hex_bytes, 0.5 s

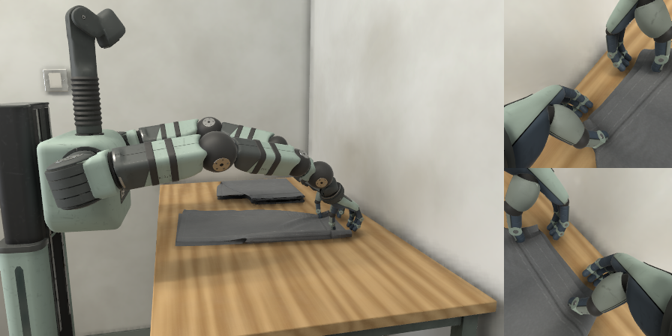R 250 396 1103, -4 98 20, 94 -3 34, 40, tips 13 13 104, 18 65 105, 3 65 105, -11 66 102. L 237 399 1216, 4 98 -20, -100 6 7, 44, tips 12 -11 104, 18 -68 105, 3 -68 105, -10 -69 103. Base. Camera 419, 0 20 98, 100 1 0

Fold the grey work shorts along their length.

8077FC86F80080080081C8008008008008008008008008008008008007FE805847800800800758800800800800800800800800800800800800800800800
